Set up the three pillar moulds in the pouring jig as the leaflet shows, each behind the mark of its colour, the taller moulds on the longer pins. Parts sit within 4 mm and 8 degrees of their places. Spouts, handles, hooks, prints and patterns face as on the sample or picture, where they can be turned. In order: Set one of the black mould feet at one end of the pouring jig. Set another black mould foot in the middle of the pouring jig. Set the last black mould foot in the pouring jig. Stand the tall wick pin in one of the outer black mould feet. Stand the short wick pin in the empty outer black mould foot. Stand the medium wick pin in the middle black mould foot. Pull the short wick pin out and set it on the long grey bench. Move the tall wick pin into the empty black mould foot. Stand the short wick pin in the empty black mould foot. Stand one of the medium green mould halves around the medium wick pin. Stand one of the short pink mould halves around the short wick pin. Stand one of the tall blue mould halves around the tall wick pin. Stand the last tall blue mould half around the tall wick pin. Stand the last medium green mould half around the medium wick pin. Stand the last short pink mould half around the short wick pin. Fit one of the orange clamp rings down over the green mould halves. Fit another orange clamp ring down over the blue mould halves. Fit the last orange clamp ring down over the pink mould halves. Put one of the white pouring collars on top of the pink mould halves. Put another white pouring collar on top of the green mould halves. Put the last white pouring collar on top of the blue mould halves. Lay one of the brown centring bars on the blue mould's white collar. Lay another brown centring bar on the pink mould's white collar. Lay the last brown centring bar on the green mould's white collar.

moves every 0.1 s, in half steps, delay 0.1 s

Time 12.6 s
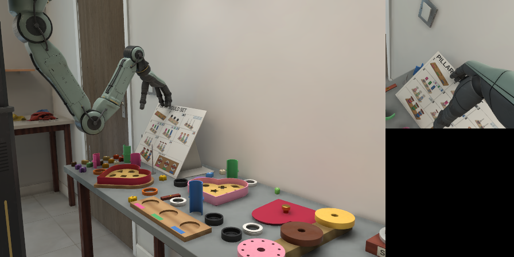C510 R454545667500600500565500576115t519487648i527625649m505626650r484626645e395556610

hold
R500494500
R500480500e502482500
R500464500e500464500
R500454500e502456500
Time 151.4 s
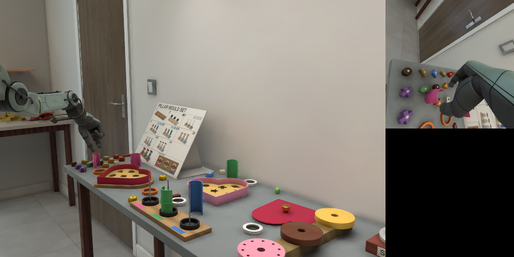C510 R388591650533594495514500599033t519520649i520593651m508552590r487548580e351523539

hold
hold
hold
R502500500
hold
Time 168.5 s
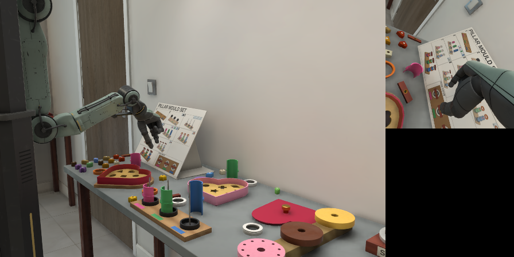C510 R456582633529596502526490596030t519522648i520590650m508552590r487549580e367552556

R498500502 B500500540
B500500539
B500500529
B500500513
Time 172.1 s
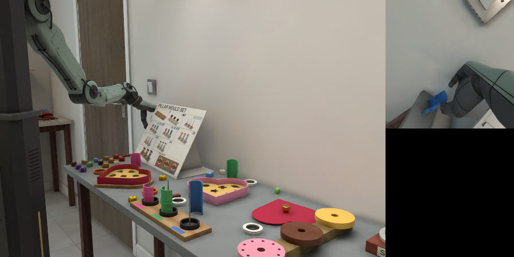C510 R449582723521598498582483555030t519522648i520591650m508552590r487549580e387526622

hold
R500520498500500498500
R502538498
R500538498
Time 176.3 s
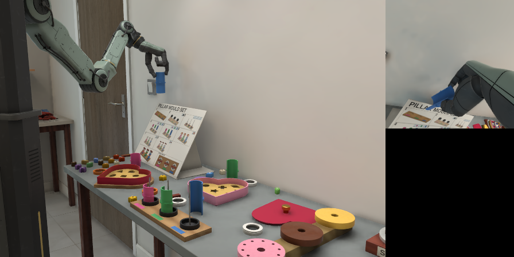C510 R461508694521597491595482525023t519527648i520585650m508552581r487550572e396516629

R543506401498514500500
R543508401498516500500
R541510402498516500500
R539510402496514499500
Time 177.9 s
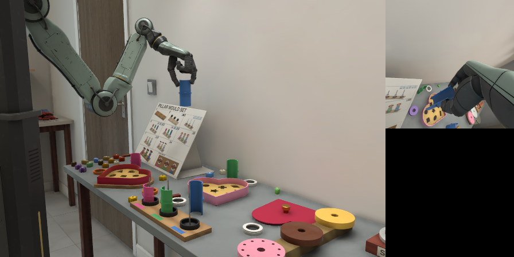C510 R492515604514597482597483484023t519527648i520585650m508552581r487550572e413535588

R512508396498514500500
R508508395500514500500
R506508395500514500500
R504508395498514500500
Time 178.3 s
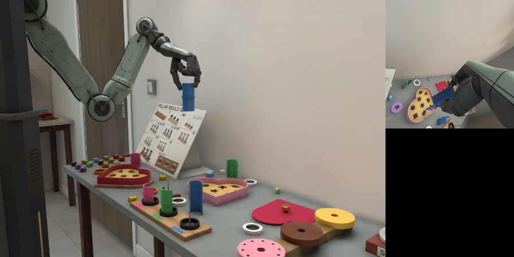C510 R495517580512597481595483473023t519527648i520585650m508552581r487550572e414537577

R502508394498514500500
R500508396498514500500
R498508395498514500500
R496508395498514500500
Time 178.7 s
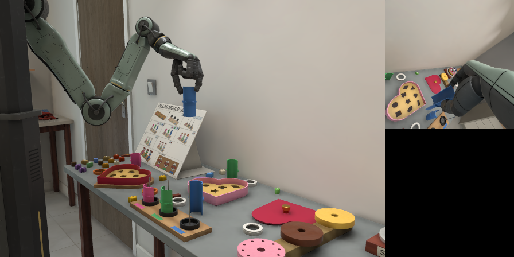C510 R496519556510597479592483464023t519527648i520585650m508552581r487550572e414539566

R496508395498514500500
R494508394498514500500
R494508394498514500500
R496506395498514500500
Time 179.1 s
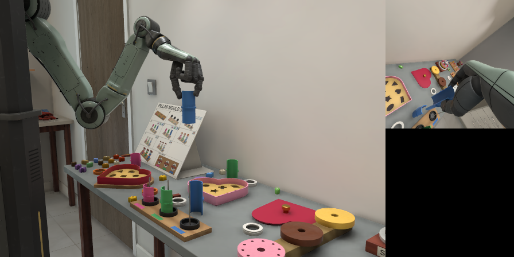C510 R496521532508597478587483454023t519527648i520585650m508552581r487550572e413540556

R496508395500514500500
R493512396498514500500
R492520400498514500500
R494542411498514500500
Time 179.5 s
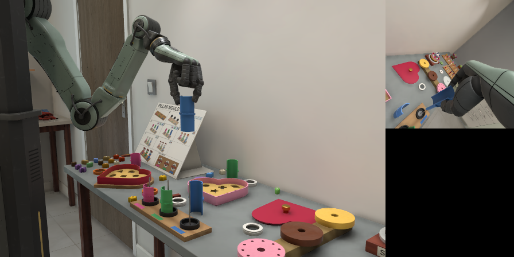C510 R495523508505597477582483445023t519527648i520585650m508552581r487550572e413540546

R496564423498514500500
R498584442498514500500
R498594459498514500500
R500602471498514500500
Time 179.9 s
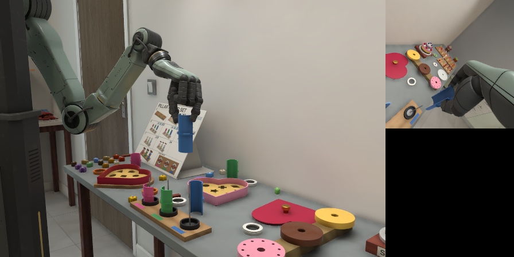C510 R494537491502597477576483437023t519527648i520585650m508552581r487550572e407542542

R500606482498514500500
R500608490498512500500
R499606494498512500500
R500600498498512498500
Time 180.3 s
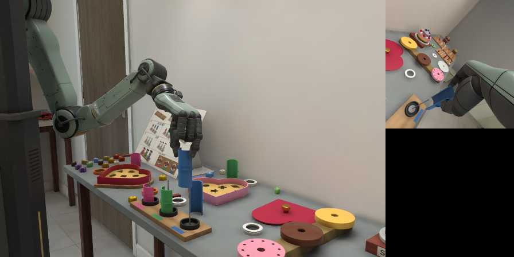C510 R494560485499597476569484429023t519527648i520585650m508552581r487550572e398546544

R502592502498512498500
R501570504498508500500
R499546504
R499522504
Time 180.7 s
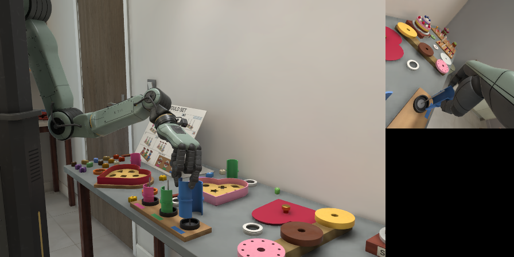C510 R494579484497597476562483424023t519527648i520585650m508552581r487550572e394548547

hold
R502500500
hold
R502500500500502500500
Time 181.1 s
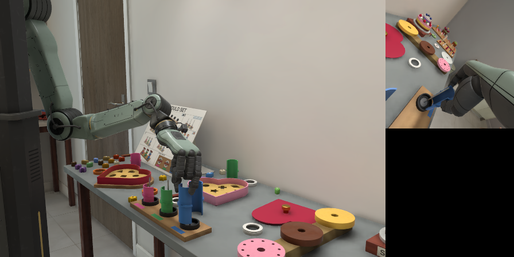C510 R494582485497597475562483424023t519527648i520585650m508552581r487550572e393548547

R504500503502504498500
R507500506502506498500
R507502506502506498500
R507504506502506498500
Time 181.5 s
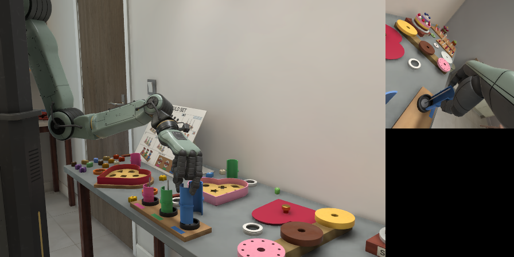C510 R495582485497597477560483422023t519527648i520585650m508552581r487550572e395547547

hold
R500500500
hold
Rt499505499i501494499m500501499r500501499
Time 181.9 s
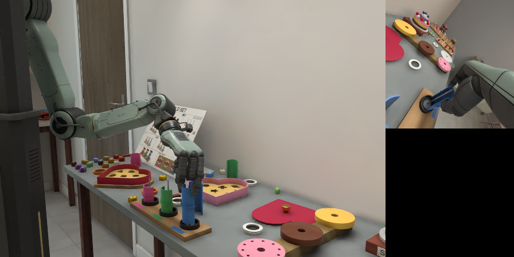C510 R496583486497597478558483420023t519527648i520585650m508552581r487550572e396547547

R500500500
R500508500
R498514500
R498516500
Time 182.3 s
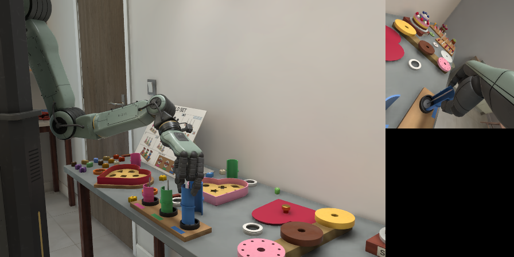C510 R496584486497597478558483420024t518526648i520585650m508553580r487551571e396547547

R500516500
R500510500
hold
hold
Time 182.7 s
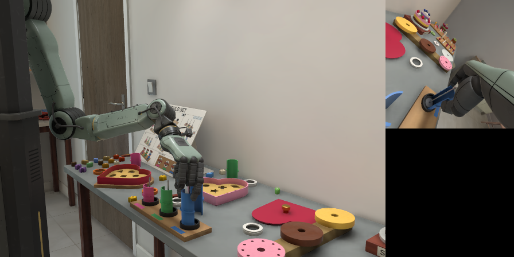C510 R496587486497597478558483420024t518526648i520585650m508553580r487551571e395547547

Rt501504500i501496500
Rt500501500i500499500
Rt500499500i500501500
hold
Rt500499500i500501500
Rt500499500i500501500
Rt500497500i500503500
Ri500503500
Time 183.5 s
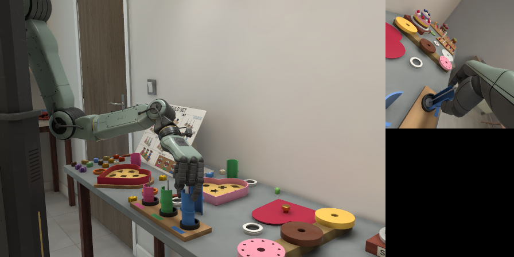C510 R496587486497597478558483420026t518525649i520587650m508553580r487551571e395547547

Ri500503500m500499504r500499503
Rt501499500m500499506r500498506
Rm500500507r500499506
Rm500500506r500499505
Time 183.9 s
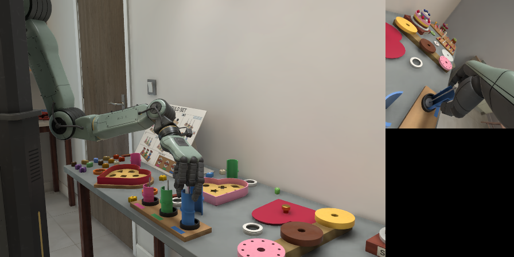C510 R496587486497597478558483420030t518522649i520590650m508552583r487549574e395547547

hold
Rr500499502
Rr500500501
R500498500t501498500i500501500
R500484500i500502500
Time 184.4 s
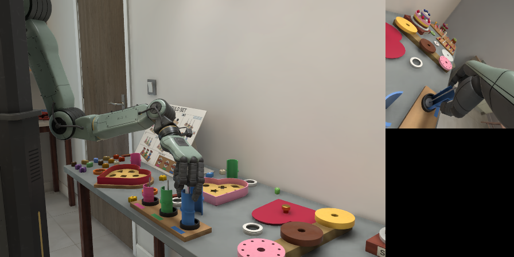C510 R496587486497597478558483420030t519522649i520590650m508552589r487548579e395547547

R501468504t500498500m500500501
R504458519499494504500
R511452537500486510500
R519448555501478515500
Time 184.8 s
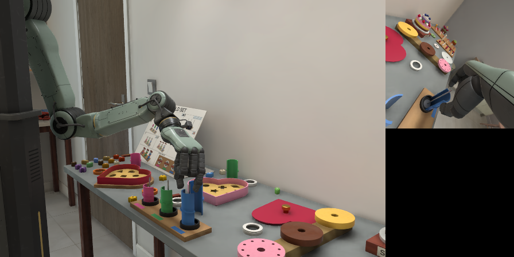C510 R496580489496597477561484422033t519520649i520592650m508552590r487548579e396547547

R522450568501474516500
R523462574499474516500
R521476574499476514500
R517500565499480514500
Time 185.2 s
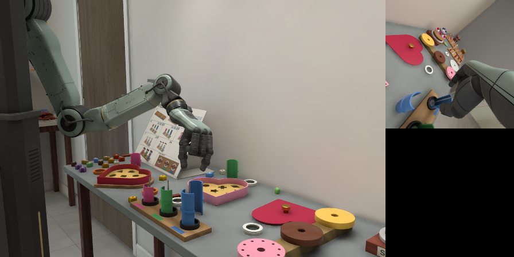C510 R501570504489596475576491435033t519520649i520592650m508552590r487548579e401546550

R512524552499482512500
R508540540500482510500
R506544532498482510500
R502540519499488506500
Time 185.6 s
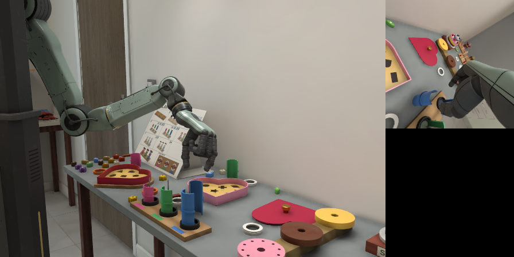C510 R503576515484594471585498447033t519520649i520592650m508552590r487548579e402545553

R501532506500494502500
R500518502
R500504500
hold
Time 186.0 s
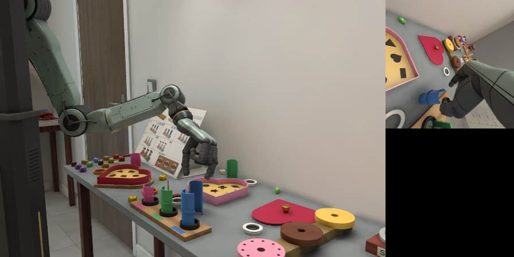C510 R503581517483594470587500451033t519520649i520592650m508552590r487548579e400546553

hold
R500518500502502500500
R498536498
R498536498500502500500
R500528500
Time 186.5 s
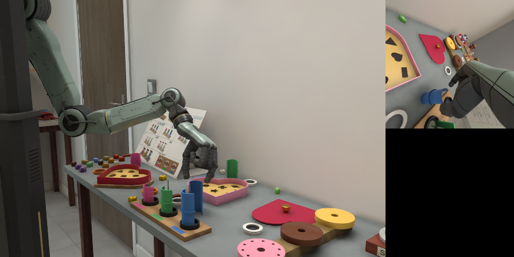C510 R503585516483594471587500450033t519520649i520592650m508552590r487548579e400546553

R500516502
hold
hold
hold
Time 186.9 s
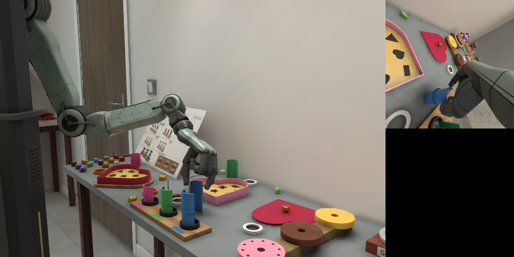C510 R503589516483594471586500449033t519520649i520592650m508552590r487548579e399546553

R500500500t500504500i500496500
Rt500507500i500493500
Rt500510500
Rt500504500i500495500
Rt500499500i500498500
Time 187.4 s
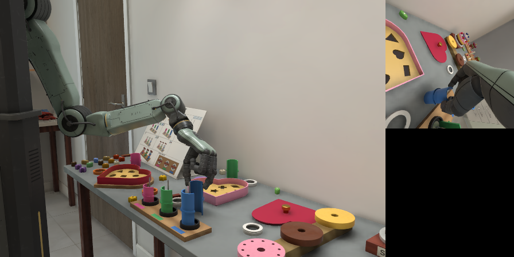C510 R503589516483594471586500449024t519527649i520587650m508552590r487548579e399546553

Rt500501500i500495499m500500499r500500499
Rt500504499i500494499m500500496r500500497
Rt500506499r500500496
Rm500500496
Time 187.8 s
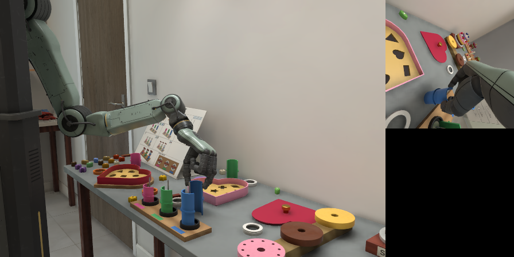C510 R503589516483594471586500449024t519526649i520585650m508552587r487549578e399546553

Ri501495499m500500496r500500497
Rt501505499m500500496r500500497
Rm500500496r500501497
hold
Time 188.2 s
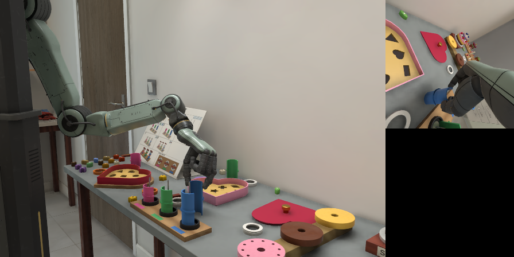C510 R503589516483594471586500449023t519526648i520585650m508552582r487549574e399546553

R500490500
R500474500m500501499r500501499
R500458490500506500500
R499450475502516500500
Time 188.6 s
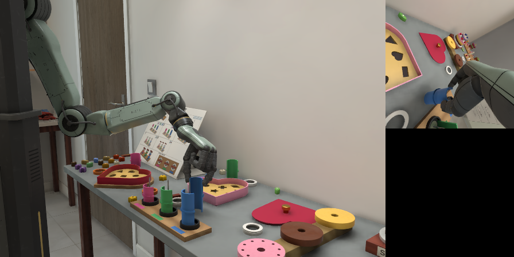C510 R503585516483594471586500449023t520526648i520585650m508553580r487550572e400546553

R499454455502524498500
R498470434502530498500
R496482422502532500500
R494492421502532500500
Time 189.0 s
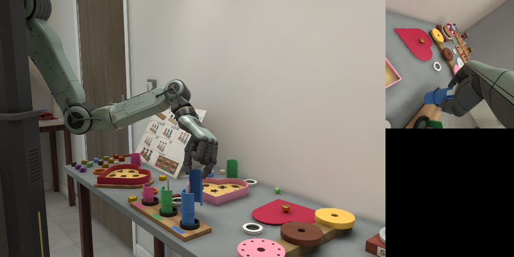C510 R502577505478595477574500433024t520526648i520585650m508553580r487550572e406543550

R494500431500528498500
R497506448498522498500
R497512465498516498500
R499522484500510500500
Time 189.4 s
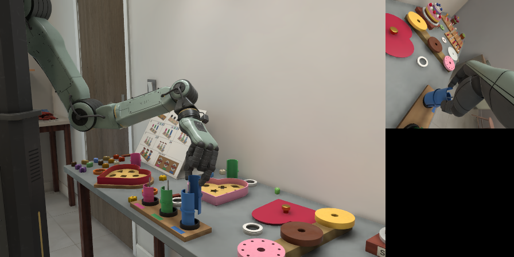C510 R501578491475595482560500420024t520526648i520585650m508553580r487550572e412540545

R499522494500504500500
hold
hold
hold
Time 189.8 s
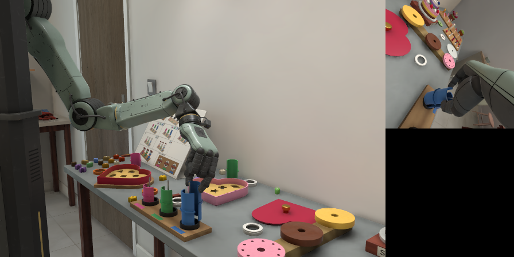C510 R501581489475595483557501418024t520526648i520585650m508553580r487550572e413539544

hold
R495502497498502500500
R488502491498502502500
R488504491
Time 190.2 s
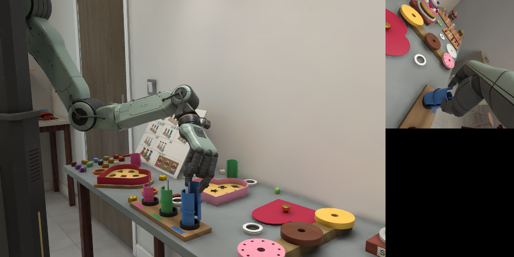C510 R500581489475595482556500417024t520526648i520585650m508553580r487550572e413540544

R491506496
hold
hold
hold
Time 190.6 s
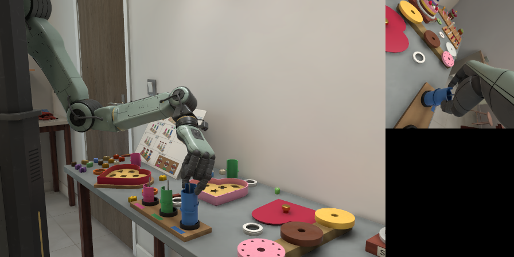C510 R499582488474595482556500417024t520526648i520585650m508553580r487550572e411540544

hold
R500506500
R500514500
R500518500
R500520500
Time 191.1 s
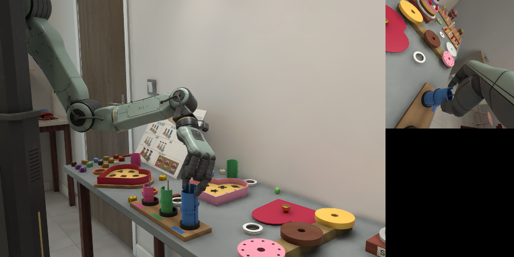C510 R499583488474595482556500417023t519527648i520585650m508553580r487550572e411540544

R500516500
hold
R498504502
hold
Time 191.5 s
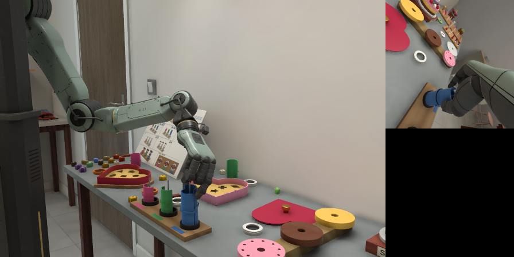C510 R499585488474595482556500417022t519528648i520584650m508553580r487550572e411540544

Rt501503500i500497500
Rt500501500i500499500
Rt500499500i500500499
Ri500501500
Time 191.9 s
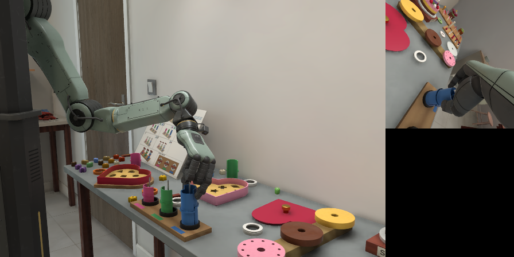C510 R499585488474595482556500417022t519528648i520584650m508553580r487550572e411540544

Rt500498500
Ri500501500
R500500500t500496500i500503500m500500501r500500501
Rt500495500i500505500m500499504r500499503
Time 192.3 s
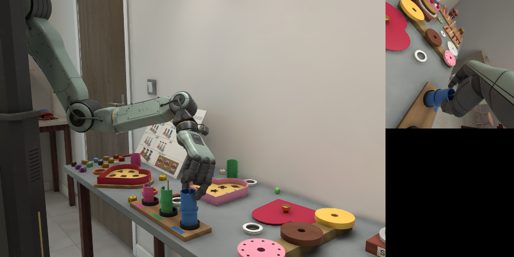C510 R499586488474595482556500417025t519526648i520586650m508553580r487550572e411540544

Ri500505500m500499506r500498505
Ri500504500m500500506r500499506
Rm500500505r500499505
hold
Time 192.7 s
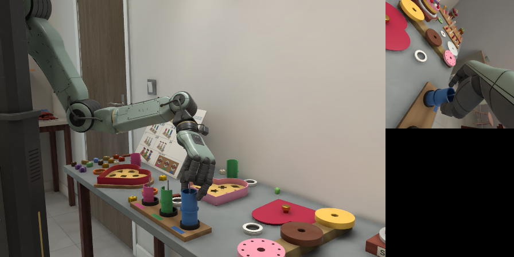C510 R499586488474595482556500417031t519521648i520591650m508552586r487549576e411540544

Rm500500502
Rt501499500
hold
Rm500500501
hold
R500496500
R500482500
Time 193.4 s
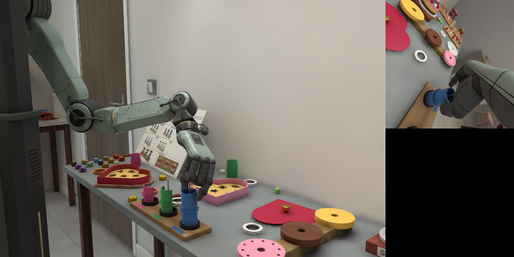C510 R499586488474595482556500417033t519520648i520592650m508552589r487548579e411540544

R502468502
R505468515500500498500
R511476533503496496500
R520488559506492493500
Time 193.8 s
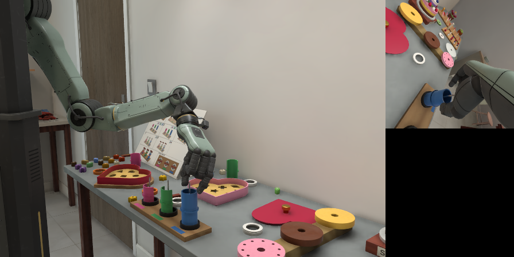C510 R500580489475595482556500417033t519520648i520592650m508552590r487548579e411540544

R530496582508488489500
R535500595511484486500
R537502598514484484500
R536504600513484486500
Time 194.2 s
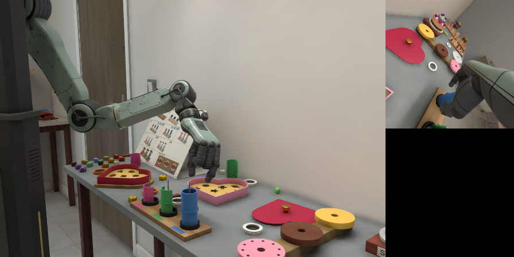C510 R506579506484598486564500423033t519520648i520592650m508552590r487548579e410542549

R537502598513484486500
R539502598515484487500
R537504598515484487500
R537504598515486487500
